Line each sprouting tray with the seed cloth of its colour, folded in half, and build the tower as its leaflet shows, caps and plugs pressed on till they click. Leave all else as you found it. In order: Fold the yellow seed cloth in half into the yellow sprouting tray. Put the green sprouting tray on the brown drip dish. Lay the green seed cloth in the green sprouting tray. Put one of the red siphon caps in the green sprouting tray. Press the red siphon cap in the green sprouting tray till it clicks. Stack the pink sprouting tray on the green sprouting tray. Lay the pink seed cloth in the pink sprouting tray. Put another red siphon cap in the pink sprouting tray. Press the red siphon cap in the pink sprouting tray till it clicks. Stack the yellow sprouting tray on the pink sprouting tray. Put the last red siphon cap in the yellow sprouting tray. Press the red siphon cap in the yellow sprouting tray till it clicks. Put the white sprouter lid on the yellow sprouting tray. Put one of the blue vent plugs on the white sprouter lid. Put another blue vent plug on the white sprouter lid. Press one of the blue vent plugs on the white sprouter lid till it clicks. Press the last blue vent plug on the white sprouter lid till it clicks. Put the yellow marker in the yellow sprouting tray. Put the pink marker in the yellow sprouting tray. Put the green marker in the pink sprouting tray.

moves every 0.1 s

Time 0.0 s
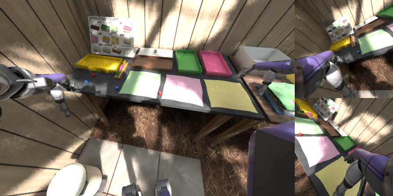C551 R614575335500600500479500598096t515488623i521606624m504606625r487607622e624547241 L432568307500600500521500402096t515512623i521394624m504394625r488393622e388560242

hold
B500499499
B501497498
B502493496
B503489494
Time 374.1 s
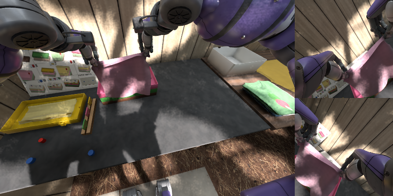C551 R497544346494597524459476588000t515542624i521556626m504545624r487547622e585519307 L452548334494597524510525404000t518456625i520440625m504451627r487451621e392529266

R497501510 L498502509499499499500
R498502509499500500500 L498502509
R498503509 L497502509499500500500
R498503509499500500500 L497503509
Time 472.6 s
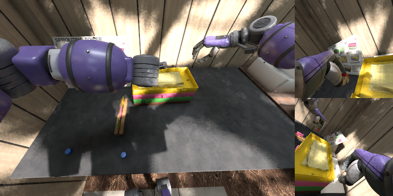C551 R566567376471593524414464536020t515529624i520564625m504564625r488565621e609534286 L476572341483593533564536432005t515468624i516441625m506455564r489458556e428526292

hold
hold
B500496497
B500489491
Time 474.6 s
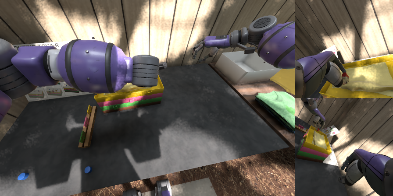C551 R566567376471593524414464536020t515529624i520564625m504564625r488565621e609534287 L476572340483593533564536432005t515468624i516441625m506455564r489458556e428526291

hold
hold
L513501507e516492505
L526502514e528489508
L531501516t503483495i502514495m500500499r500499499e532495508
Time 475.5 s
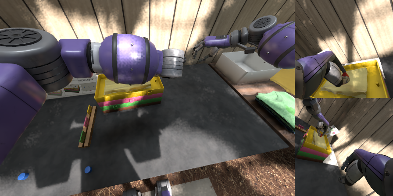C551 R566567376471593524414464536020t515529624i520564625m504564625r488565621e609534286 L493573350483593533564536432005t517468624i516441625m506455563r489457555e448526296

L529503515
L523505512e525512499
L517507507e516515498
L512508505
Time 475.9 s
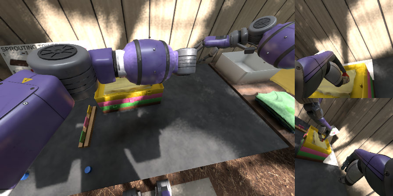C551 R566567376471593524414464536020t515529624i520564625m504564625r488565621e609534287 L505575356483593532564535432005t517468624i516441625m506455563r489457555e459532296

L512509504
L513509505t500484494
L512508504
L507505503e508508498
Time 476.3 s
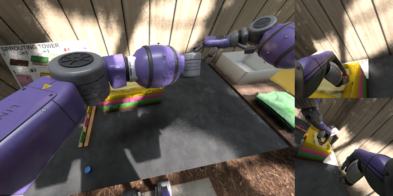C551 R566567376471593524414464536020t515529624i520564625m504564625r488565621e609534286 L510579358483593533564536432005t517468624i516441625m506455563r489457555e466534295

L502502501
hold
hold
L501504501
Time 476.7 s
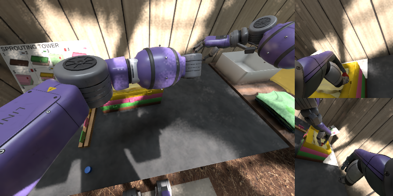C551 R566567376471593524414464536020t515529624i520564625m504564625r488565621e609534286 L511579358483593533564536432005t516468624i516441625m506455563r489457555e467536294

L501508501
L502510501
L501509501
L501506501
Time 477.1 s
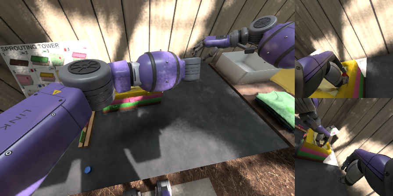C551 R566567376471593524414464536020t515529624i520564625m504564625r488565621e609534286 L511583358483593533564536432004t515468624i516441625m506455563r489457555e468538294

hold
hold
Li503516494
L500500500500501500500
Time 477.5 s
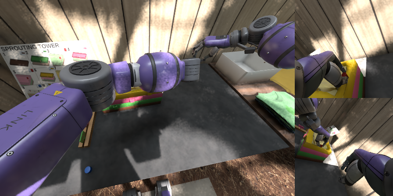C551 R566567376471593524414464536020t515529624i520564625m504564625r488565621e609534286 L512584359483593533564536432004t514467623i516440625m506455563r489457555e468538294

L499499500500506500500e488503501
L498498499500511500500
L498498499500513500500e475509501
L498499499500514500500
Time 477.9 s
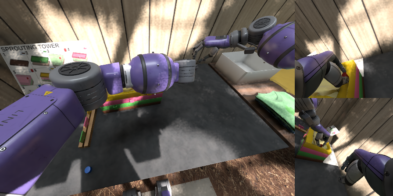C551 R566567376471593524414464536020t515529624i520564625m504564625r488565621e609534287 L511583358487593535556536425004t515467624i516441625m506455563r489457555e461540295

L500501500500514500500
L500500500500514500500
L500501499500514500500t503485495
L500500499500514500500e479508498
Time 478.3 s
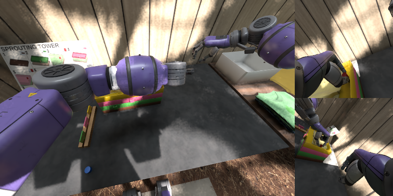C551 R566567376471593524414464536020t515529624i520564625m504564625r488565621e609534286 L511583358495593536537536414004t515468624i516441625m506455563r489457555e451541295

L500500500500514500500
L499501500500513499500
L500500500500508499500
hold
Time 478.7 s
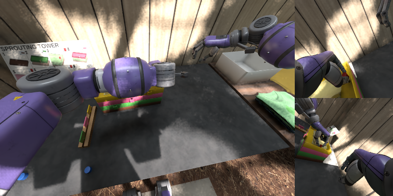C551 R566567376471593524414464536020t515529624i520564625m504564625r488565621e609534286 L512583358502593537522535409005t516468624i516441625m506455563r489457555e444543294

hold
hold
L499501500
L499502499
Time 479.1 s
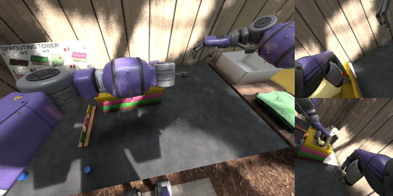C551 R566567376471593524414464536020t515529624i520564625m504564625r488565621e609534286 L512583358502593537522535409005t516468624i516441625m506455563r489457555e444543294

L499503499
L499503500
L499503500
L500503500
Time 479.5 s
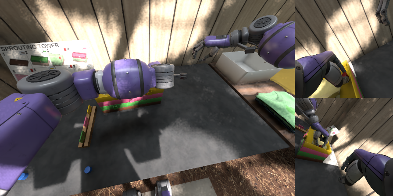C551 R566567376471593524414464536020t515529624i520564625m504564625r488565621e609534286 L511585358502593537522535409005t516468624i516441625m506455563r489457555e443544293

L500503500
L500503500
L500504500
L500504500
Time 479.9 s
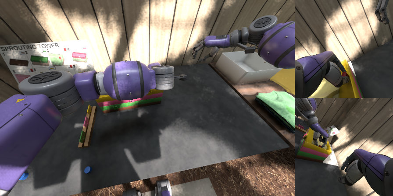C551 R566567376471593524414464536020t515529624i520564625m504564625r488565621e609534286 L511586358502593537522535409004t516467624i516441625m506455563r489457555e444545293

L500503500
L500503500
L500504500
L500504500
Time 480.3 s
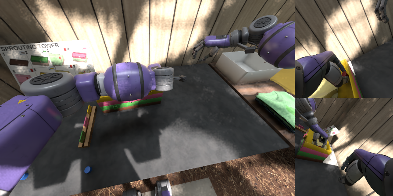C551 R566567376471593524414464536020t515529624i520564625m504564625r488565621e609534286 L511587358502593537522535409004t517467623i516441625m506455563r489457555e444545293

L500504499
hold
L500503500
L500502500
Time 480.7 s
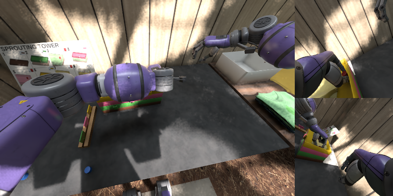C551 R566567376471593524414464536020t515529624i520564625m504564625r488565621e609534286 L511588358503593537522535409003t517466623i516440625m506455563r489457555e444546293

Lt500487497
L500500500
hold
hold
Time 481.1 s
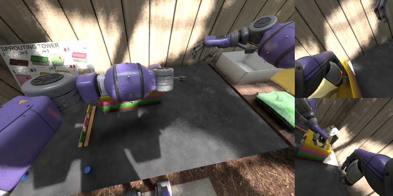C551 R566567376471593524414464536020t515529624i520564625m504564625r488565621e609534286 L511588358502593537522535409003t516466624i516440625m506455563r489457555e444546293

hold
L500500500
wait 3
Lt500488496
Lt500494498i501508497
Lt500501500i500499500
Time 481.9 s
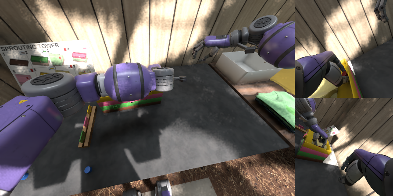C551 R566567376471593524414464536020t515529624i520564625m504564625r488565621e609534286 L511588358502593536522535409004t516466624i516439625m506455563r489457555e444546293

hold
Lt500502500i500499500
Lt500502500i500499500
Lt500503500i500497500
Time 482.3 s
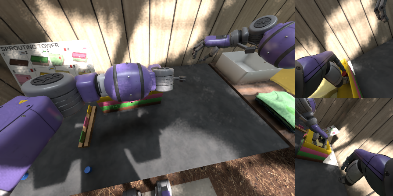C551 R566567376471593524414464536020t515529624i520564625m504564625r488565621e609534286 L511588358502593537522535409008t516469624i516437626m506455563r489457555e444546293

Lt500507500i500493499m500500502r500502504
Lt499506501i499494500m500501507r500501505
Lt499504500m500501509r500501505
Lt499503500i499499500m500501508r501501506
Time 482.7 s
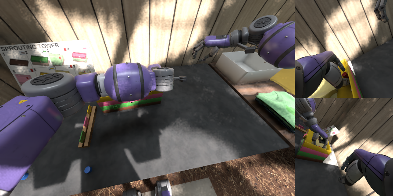C551 R566567376471593524414464536020t515529624i520564625m504564625r488565621e609534286 L511587358502593537522535409014t516473624i515431626m507457570r489458560e444546293

Lm500500505
Lt499503501r500501504
Lt499503501m500500502r500501502
L500501500t499504501
Lt498504501r500500501
hold
Lt498505501
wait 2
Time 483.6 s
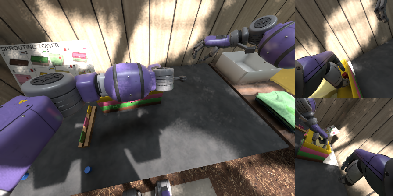C551 R566567376471593524414464536020t515529624i520564625m504564625r488565621e609534286 L511587358502593537522535409015t515474624i515431625m507457574r490460566e444546293

L499498500
L499491500t498506500
L499487500500501500500
L500486500499502501500t501499499
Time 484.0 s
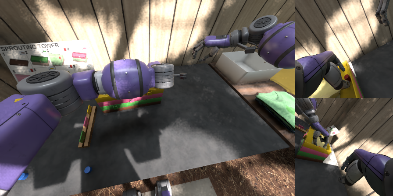C551 R566567376471593524414464536020t515529624i520564625m504564625r488565621e609534286 L511584358503593536522535409020t514479625i515431625m507457574r490460566e443544293

L500488500498503501500t501497500
L500488500t501496500
L500491500499502500500
hold
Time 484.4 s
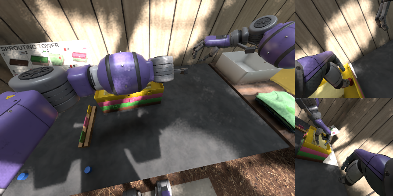C551 R566567376471593524414464536020t515529624i520564625m504564625r488565621e609534286 L511579357503594534518533407017t515475624i515431625m507457574r490460566e442542294

hold
hold
Lt506498500i500496501m500500502
Lt530484497i500478499m499498518r500501508
Lt548464484i504452491m496466547r498489537
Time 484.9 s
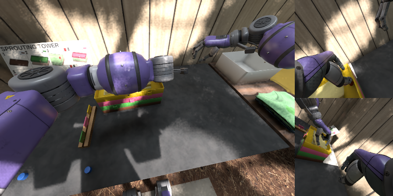C551 R566567376471593524414464536020t515529624i520564625m504564625r488565621e609534286 L511579357503594534518533407015t532468624i515418626m506457585r490461571e442541294

Lt546447467i508438477m494413541r495445553
Lt519440456i510449474m499395509r493402527
Lt491450462i508473481m502421481r495410499
Lt487472478i505492493m503475486
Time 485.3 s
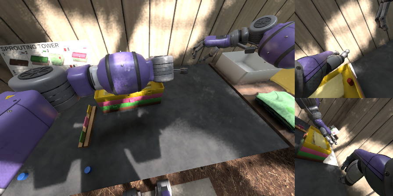C551 R566567376471593524414464536020t515529624i520564625m504564625r488565621e609534286 L511579357503594534518533407034t566408582i524361601m503356611r483374613e442541294

Lt495492493i500504504m501498498r499485489
Lt498507505i494525519m499523514r500505503
Lt494522512i491557528m500573512r502546518
Lt482536512i493580519m501594482r506589498
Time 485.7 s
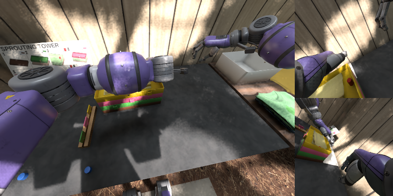C551 R566567376471593524414464536020t515529624i520564625m504564625r488565621e609534286 L511579357503594534518533407000t554410585i518396624m504400625r484387617e442541294

Lt471545502i497566507m502577457r507587462
Lt473537495i500536498m502535458r504553447
Lt481523495i500511498m501508480
Lt490512497m501502493
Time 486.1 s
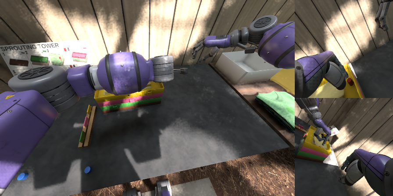C551 R566567376471593524414464536020t515529624i520564625m504564625r488565621e609534286 L511579357503594534518533407000t525453583i517447626m506456579r490460568e442541294

Lt496502497i500504499m500500494r500500497
L500501500t498502499
L500504500t498501498i501504499
L500506500
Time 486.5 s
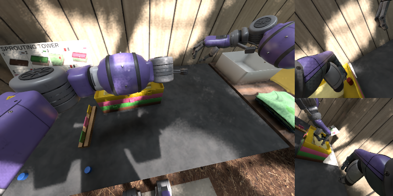C551 R566567376471593524414464536020t515529624i520564625m504564625r488565621e609534286 L511580357503594534518533407000t522455581i517451625m506456574r490459567e442542294

L500506500
L500505499
hold
hold
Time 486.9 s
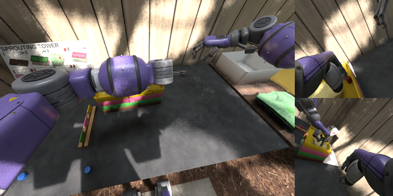C551 R566567376471593524414464536020t515529624i520564625m504564625r488565621e609534286 L511582357503594534518533407000t521456580i518452625m506456574r490459567e442543293

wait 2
L500501500
L500507500
L500512500
L500510500500499500500
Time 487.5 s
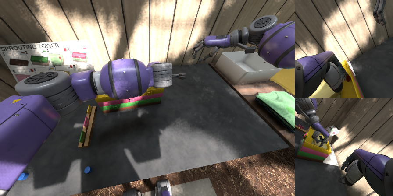C551 R566567376471593524414464536020t515529624i520564625m504564625r488565621e609534286 L511585357503594534518533407000t521456580i518452625m506456574r490459567e442545293

L500506500
L500507500
Li499501500
hold
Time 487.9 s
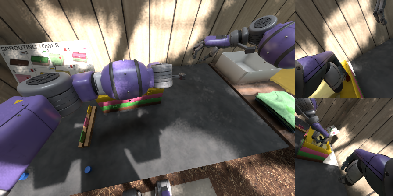C551 R566567376471593524414464536020t515529624i520564625m504564625r488565621e609534287 L511585358503594535518534408000t521456580i517450625m506456574r490459567e442545293

Li500503499
hold
hold
L499507500i500504499
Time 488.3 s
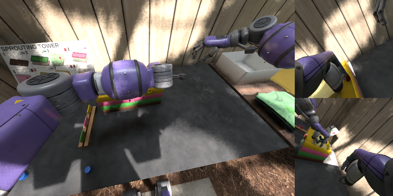C551 R566567376471593524414464536020t515529624i520564625m504564625r488565621e609534287 L511585358503594535518534408000t521456580i517451625m506456574r490459567e442545293

L499510500
L499513500
L500515499
L500517499
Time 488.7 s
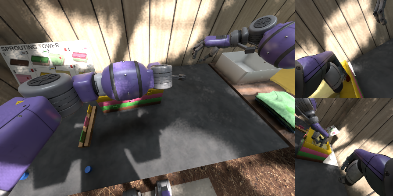C551 R566566376471593524414464536020t515529624i520564625m504564625r488565621e609534287 L511585358503593536519535408000t521456580i517451625m506456574r490459567e442546293

L499519499i500502499
L499520500
hold
L499521500
hold
L499522500
hold
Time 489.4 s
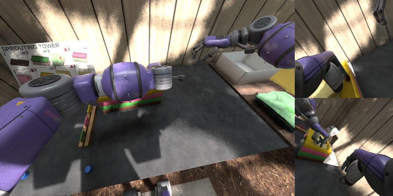C551 R566566376471593524414464536020t515529624i520564625m504564625r488565621e609534287 L511586358503593537519536409000t521456580i517452625m506456574r490459567e442547293

L500522500496500501500
hold
hold
L499516499
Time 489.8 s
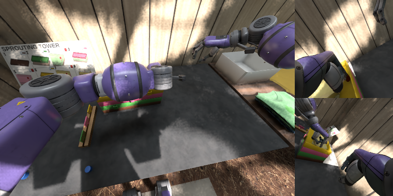C551 R566566376471593524414464536020t515529624i520564625m504564625r488565621e609534287 L511586358503593537519536408000t521456580i517451625m506456574r490459567e443547293

L499509499
L499504500
L499498500
L500490500
